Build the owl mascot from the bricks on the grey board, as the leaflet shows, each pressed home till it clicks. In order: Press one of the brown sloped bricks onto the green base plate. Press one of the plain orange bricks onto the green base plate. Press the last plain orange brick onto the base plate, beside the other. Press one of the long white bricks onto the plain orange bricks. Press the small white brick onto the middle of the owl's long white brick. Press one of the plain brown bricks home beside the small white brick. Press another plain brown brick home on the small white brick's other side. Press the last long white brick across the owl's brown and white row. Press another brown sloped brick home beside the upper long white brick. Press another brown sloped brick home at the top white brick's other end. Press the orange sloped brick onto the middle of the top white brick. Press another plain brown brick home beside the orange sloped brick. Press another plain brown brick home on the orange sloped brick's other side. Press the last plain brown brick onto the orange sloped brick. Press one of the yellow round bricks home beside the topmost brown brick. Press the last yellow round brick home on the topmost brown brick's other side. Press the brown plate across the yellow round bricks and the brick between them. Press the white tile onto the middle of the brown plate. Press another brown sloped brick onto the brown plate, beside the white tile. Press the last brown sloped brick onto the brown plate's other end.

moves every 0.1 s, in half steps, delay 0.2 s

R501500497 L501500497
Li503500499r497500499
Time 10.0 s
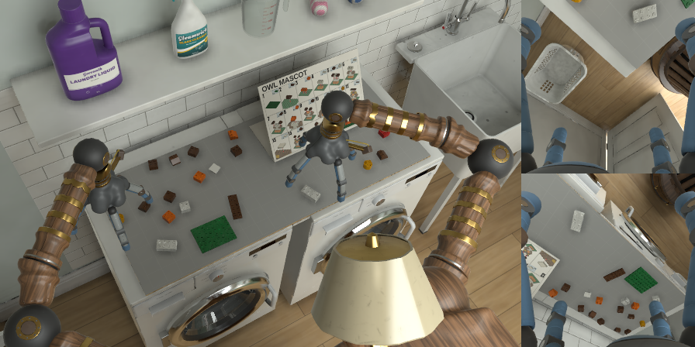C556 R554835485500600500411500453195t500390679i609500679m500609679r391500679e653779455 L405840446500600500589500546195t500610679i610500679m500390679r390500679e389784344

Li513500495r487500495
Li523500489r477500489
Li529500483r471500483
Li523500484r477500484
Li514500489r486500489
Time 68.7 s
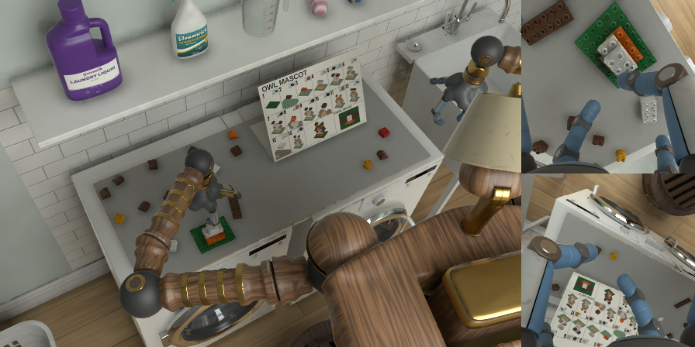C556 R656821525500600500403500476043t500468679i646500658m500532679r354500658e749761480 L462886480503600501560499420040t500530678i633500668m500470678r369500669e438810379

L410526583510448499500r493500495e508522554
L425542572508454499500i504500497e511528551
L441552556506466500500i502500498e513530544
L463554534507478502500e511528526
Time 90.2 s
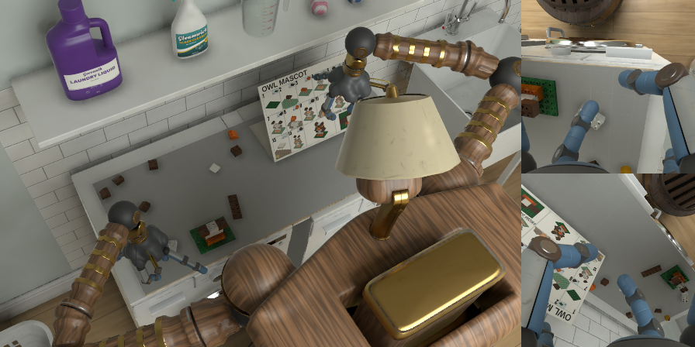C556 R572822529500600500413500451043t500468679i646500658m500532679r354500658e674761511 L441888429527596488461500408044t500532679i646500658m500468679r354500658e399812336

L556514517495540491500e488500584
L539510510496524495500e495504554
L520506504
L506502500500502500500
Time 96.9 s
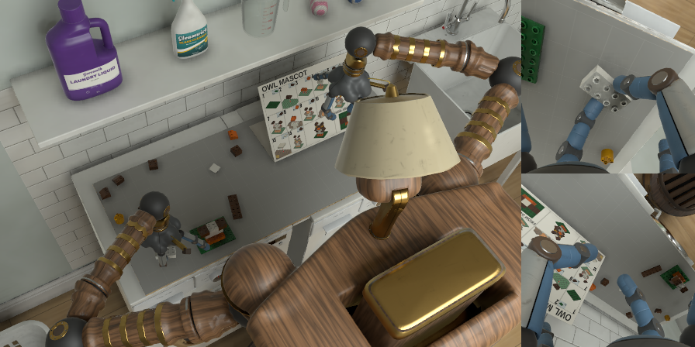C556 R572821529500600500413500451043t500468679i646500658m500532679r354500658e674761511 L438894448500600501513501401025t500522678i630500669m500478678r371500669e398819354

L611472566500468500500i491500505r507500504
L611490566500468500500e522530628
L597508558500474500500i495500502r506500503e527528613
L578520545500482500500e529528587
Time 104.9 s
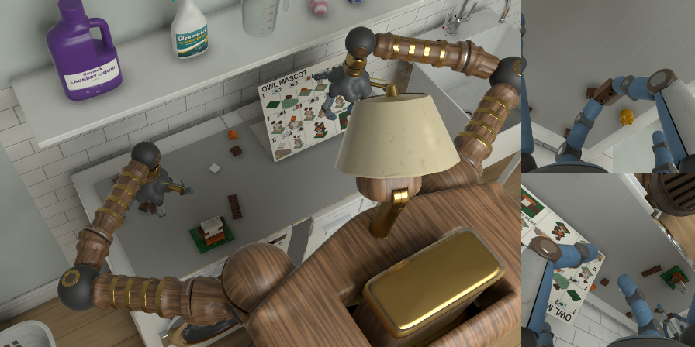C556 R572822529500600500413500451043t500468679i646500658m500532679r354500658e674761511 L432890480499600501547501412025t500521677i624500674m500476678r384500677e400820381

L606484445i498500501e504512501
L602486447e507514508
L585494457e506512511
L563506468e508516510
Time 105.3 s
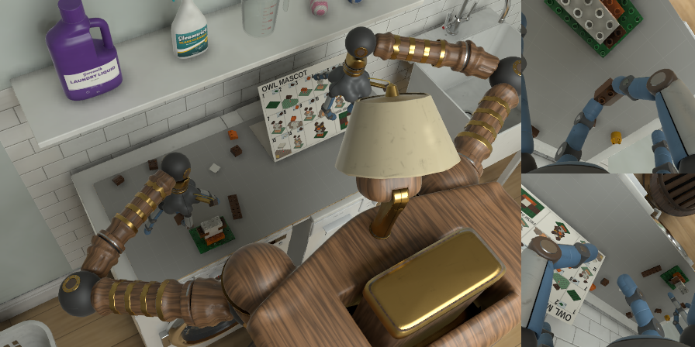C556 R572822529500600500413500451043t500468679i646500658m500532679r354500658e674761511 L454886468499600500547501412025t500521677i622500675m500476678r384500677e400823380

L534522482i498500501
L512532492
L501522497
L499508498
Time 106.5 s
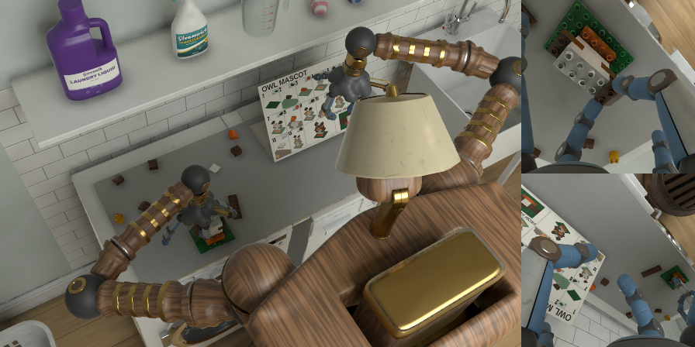C556 R572822529500600500413500451043t500468679i646500658m500532679r354500658e674761511 L463892464499600501545501411025t500521677i621500675m500476678r384500677e402828380

L499506498
L499508498
L499512498
L499516498
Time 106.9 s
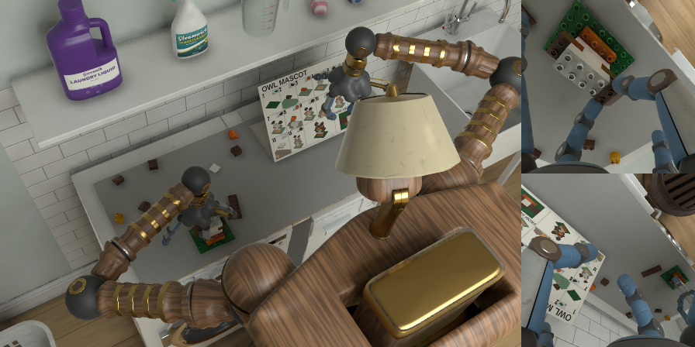C556 R572822529500600500413500451043t500468679i646500658m500532679r354500658e674761511 L463893464499600501545501411025t500521677i621500675m500476678r384500677e403828379

L499518498
L499516498
hold
hold
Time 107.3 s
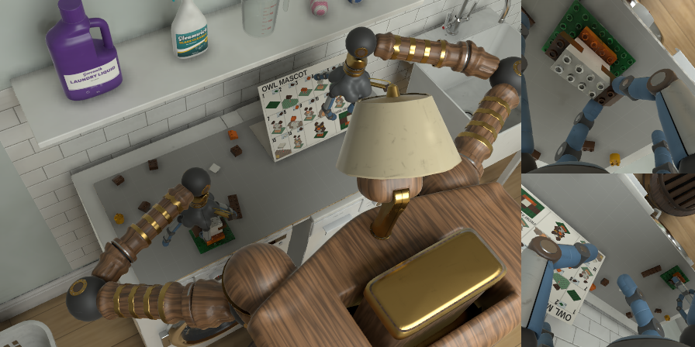C556 R572822529500600500413500451043t500468679i646500658m500532679r354500658e674761511 L463894464499600501545501411025t500521677i620500675m500476677r384500677e403829379

L499508498t500489494m500517491
L499504498t500499500m500501500
L499502498t500501500m500499500
L501502497t500501500m500499500
L501500497t500501499m500498499
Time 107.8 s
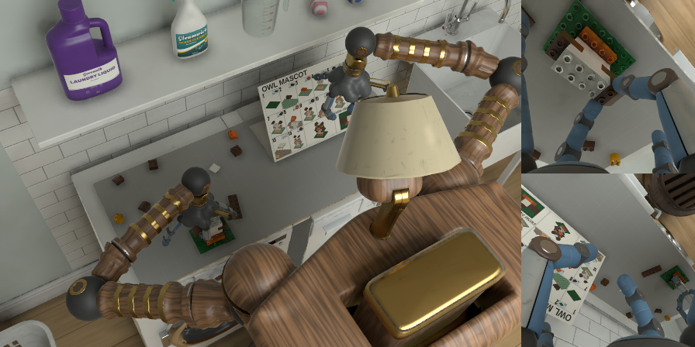C556 R572822530500600500413500451043t500468679i646500658m500532679r354500658e674761511 L463893464499600501545501411029t500523678i620500675m500475678r384500677e403829379

L499492498t500502499m500498499
L497470499500502500500t500507500i510500494m500494500r487500494e491478503
L487450500501508497500t500508501i515500491m500495501r480500489e485464499
L452454508503528495500i520500487r480500488
L418466515502550493500r485500489
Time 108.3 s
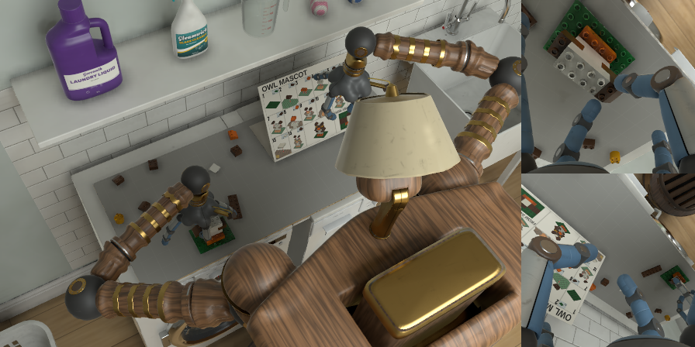C556 R572822530500600500413500451043t500468679i646500658m500532679r354500658e674761511 L462889465500600501543501410037t500527677i625500673m500471677r378500674e401825379

L403484518501562491500i509500493m500499501r488500491e477438468
L405500519501564491500i507500494r491500493e480442479
L409512518500562494500
L411520519500562494500r498500498
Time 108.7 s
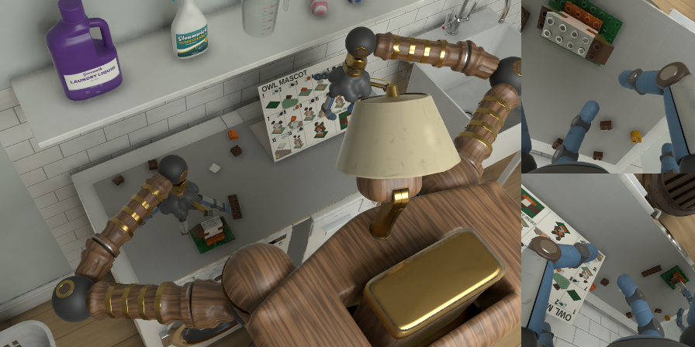C556 R572821529500600500413500451043t500468679i646500658m500532679r354500658e674761511 L445883468506600501507501400044t500532678i642500661m500468679r358500661e396813373

L414528520499564496500
L413532523499566496500
L411530525499564496500e501482540
L408528529497564497500
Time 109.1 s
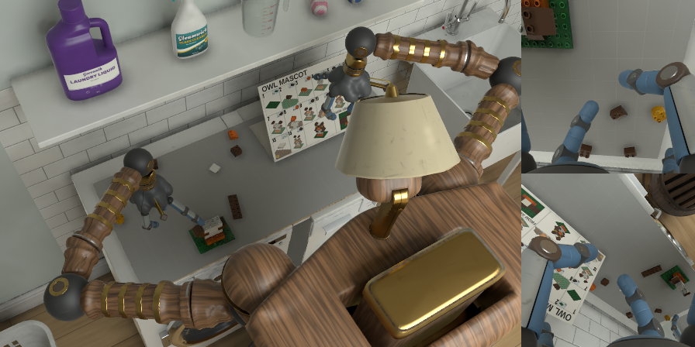C556 R572821529500600500413500451043t500468679i646500658m500532679r354500658e674761511 L426887473511599496459500409044t500532678i645500658m500468679r355500658e396811375

L405526530495564497500
L403522532495562497500
L404516534493562498500
L408512533491562499500e520478584
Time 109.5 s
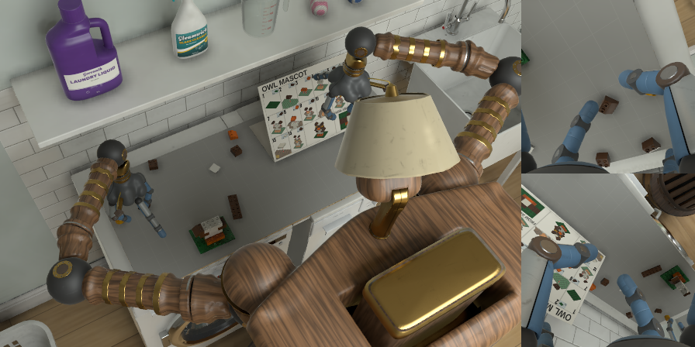C556 R572822529500600500413500451043t500468679i646500658m500532679r354500658e674761511 L406893479512598487421501438044t500532678i645500658m500468679r354500658e397808387

L419510529494556500500e520480580
L439508520495542504500
L461506511497528505500
L482502504499514504500
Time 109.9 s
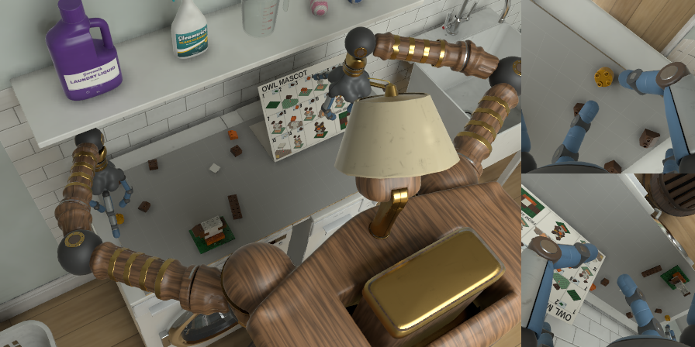C556 R572822530500600500413500451043t500468679i646500658m500532679r354500658e674761511 L386896486507597477403502477044t500532678i645500658m500468679r354500658e402805403

hold
hold
hold
L501524502500500500500
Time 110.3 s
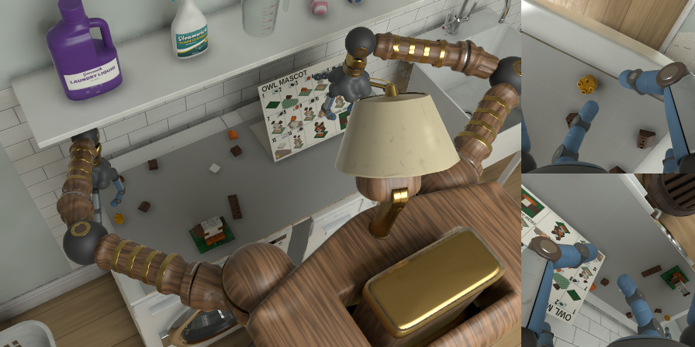C556 R572822529500600500413500451043t500468679i646500658m500532679r354500658e674761510 L383896487504597476401500486044t500532678i645500658m500468679r354500658e402804405

L499546504
L501550502
L502540499
L504524499
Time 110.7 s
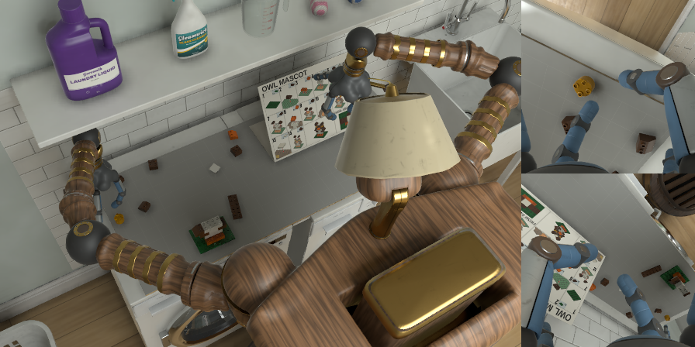C556 R572822529500600500413500451043t500468679i646500658m500532679r354500658e674761510 L382902488504597476401501486044t500532678i646500658m500468679r354500658e404809407

L509510497
L521502493e496494495
L535502490
L539500491
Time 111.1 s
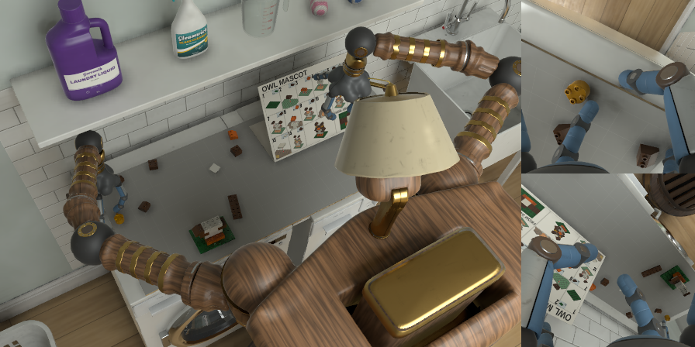C556 R572822529500600500413500451043t500468679i646500658m500532679r354500658e674761510 L384907488504597476401500486044t500532678i646500658m500468679r354500658e404810407

L539502489
L537500490
L539500491
L539500491
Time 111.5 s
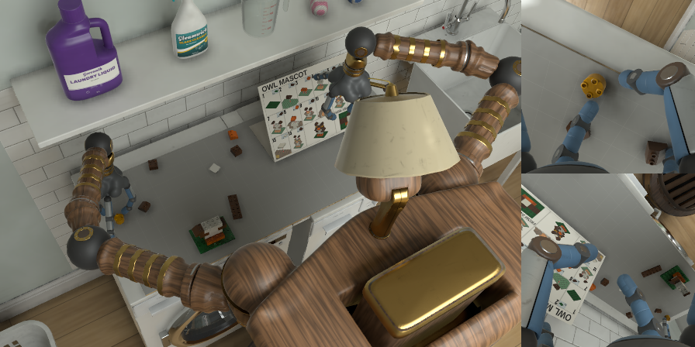C556 R572822529500600500413500451043t500468679i646500658m500532679r354500658e674761511 L392907486503597476401500486044t500532678i646500658m500468679r354500658e403810403

L537502490
L537502490
L537502490e498498494
L539502491t500500501e498494501
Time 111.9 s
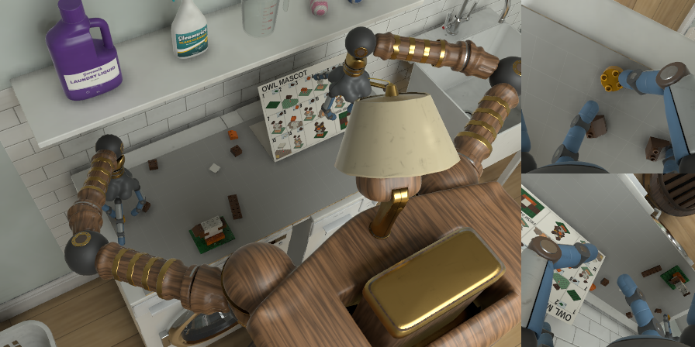C556 R572822529500600500413500451043t500468679i646500658m500532679r354500658e674761511 L400906485503597476401500486045t500532678i646500658m500468679r354500657e402811400

L539500491e499500498
L537502490t500499501
L532502489t500499500
L517500494
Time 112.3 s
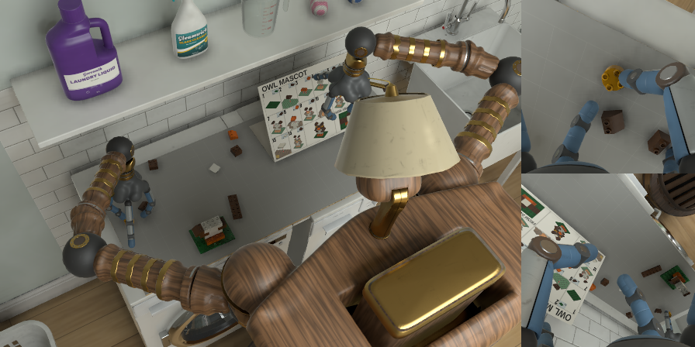C556 R572822529500600500413500451043t500468679i646500658m500532679r354500658e674761511 L408906483503597476401500486045t500533679i646500658m500468679r354500657e401811399

L499494498
L494474500t500499499
L496456499
L497468499
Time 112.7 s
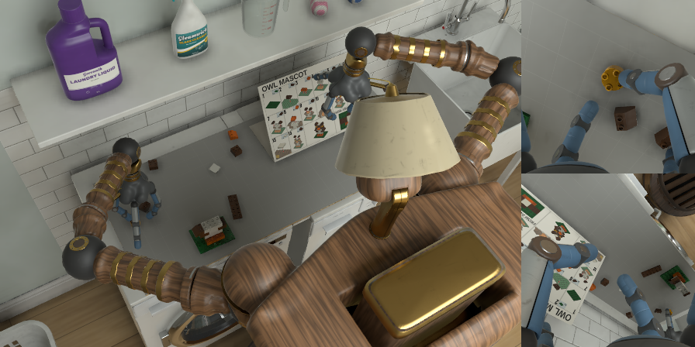C556 R572822529500600500413500451043t500468679i646500658m500532679r354500658e674761511 L411905482503597476401500486044t500532679i646500658m500468679r354500657e401810398

L499490498t500501500
hold
hold
L495484516504500501500
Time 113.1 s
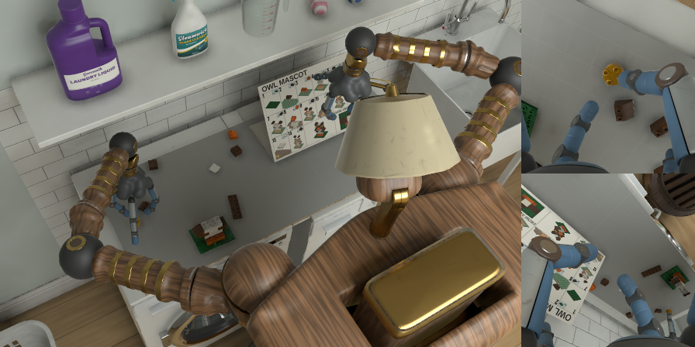C556 R572822529500600500413500451043t500468679i646500658m500532679r354500658e674761511 L410900482503597476401500486044t500532679i646500658m500468679r354500657e400808398

L490472539509498501500e503480520
L484476571518494504500e508488529
L479490596525492504500e515500537
L479506596525494504500e518510540
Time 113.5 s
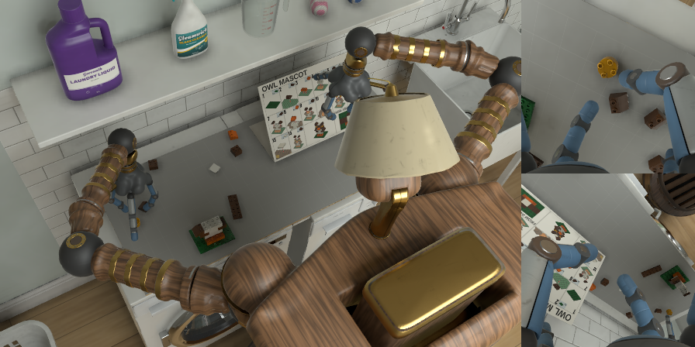C556 R572822529500600500413500451043t500468679i646500658m500532679r354500658e674761511 L408896489503598481401500485045t500532679i646500658m500468679r354500658e401806401

L483520582523496505500e518516534
L489528550516496505500
L493528523511498503500
L498520507
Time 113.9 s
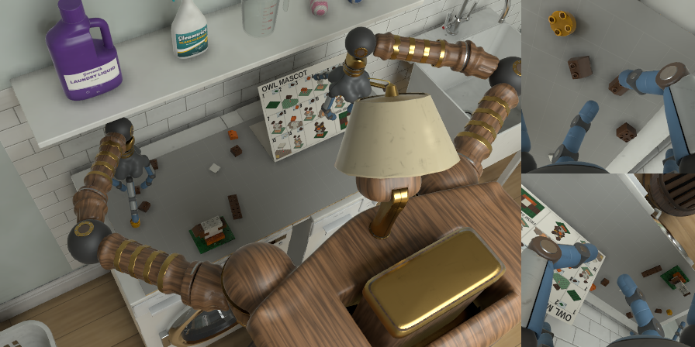C556 R572822530500600500413500451043t500468679i646500658m500532679r354500658e674761511 L405898509501600497402500481045t500532679i646500658m500468679r354500657e405809409

L500508500
hold
hold
L501522496500498500500
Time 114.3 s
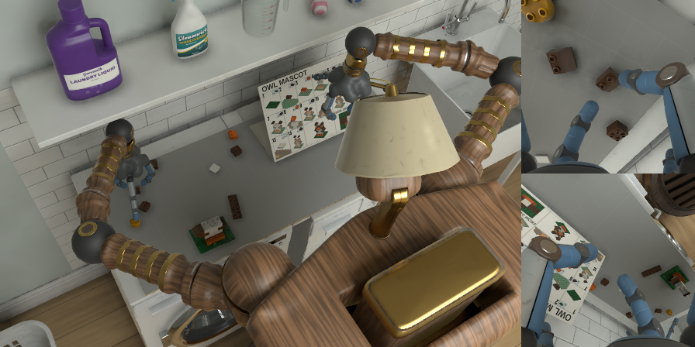C556 R572822529500600500413500451043t500468679i646500658m500532679r354500658e674761510 L404901511500600500402500480045t500532679i646500658m500468679r354500658e405810408

L498540494t500498500m500503500
L499538496t500495500m500505500
L499526498m500505500
L501516497t500495500m500505500
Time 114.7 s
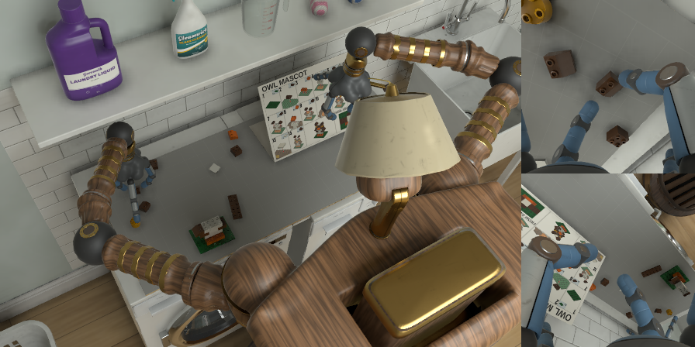C556 R572822529500600500413500451043t500468679i646500658m500532679r354500658e674761510 L404906510501600500402500479043t500531679i646500658m500469679r354500658e406814409

Lt500495500m500506500
Lt500495500m500506500
Lt500495500m500506500
Lt500496498m500507496
